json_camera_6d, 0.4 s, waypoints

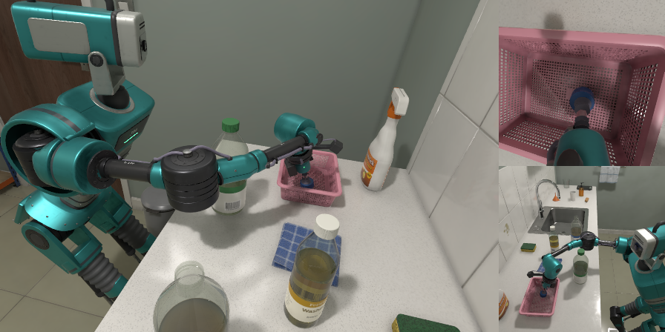R 158 44 773, 31 70 64, 16 62 -77, 0. Camera 470, 7 -84 -54
{"arm": {"position": [0.158, 0.044, 0.773], "rotation": [0.935, -0.346, -0.080, 0.165, 0.621, -0.766], "gripper": 0.000}}

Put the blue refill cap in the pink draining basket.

{"arm": {"position": [0.158, 0.048, 0.777], "rotation": [0.933, -0.349, -0.084, 0.163, 0.621, -0.766], "gripper": 0.000}}
